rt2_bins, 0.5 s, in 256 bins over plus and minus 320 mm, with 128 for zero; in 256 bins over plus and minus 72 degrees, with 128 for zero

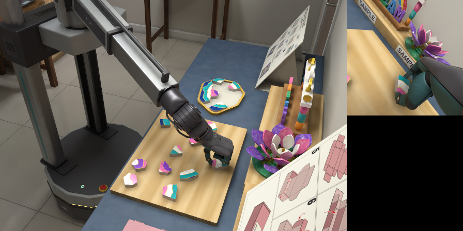R 834 -185 838, 2 1 -100, 85 52 2, 21, tips 15 17 122, 15 73 123, 7 33 77, -8 28 70, -16 30 60. Base. Camera 1160 -957 1682, -44 65 -62, 83 56 0

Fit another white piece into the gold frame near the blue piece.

0 120 148 138 128 128 111 241 128 128 128 128 128 128 128 128 126 128 128 127 128 128 127 128 128 128
